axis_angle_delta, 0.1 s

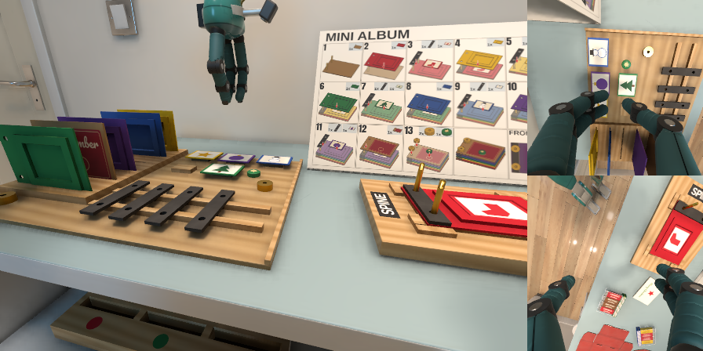R 422 -194 1030, 0 0 -100, 75 66 0, 114, tips 0 -66 145, 12 65 147, -12 65 147. L 535 316 1004, 2 -2 -100, -96 -28 -1, 18, tips 0 18 146, 12 -17 146, -12 -17 147. Base. Head 30 21. Camera 185 46 1020, 81 47 -36, 50 -87 0

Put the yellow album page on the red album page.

right position: 0.0 0.0 0.0; gripper: 11.4; thumb: 0.0 0.0 0.0; index: 0.0 0.1 0.0; middle: 0.0 0.0 0.0
left position: 0.1 5.2 0.2; rotation: 0.97 -0.24 -0.06 0.7; thumb: 0.0 -0.1 -0.1; index: 0.0 0.0 0.0; middle: 0.0 0.0 0.0
base: 0.0 0.0 0.0
head: 0.1 -0.1
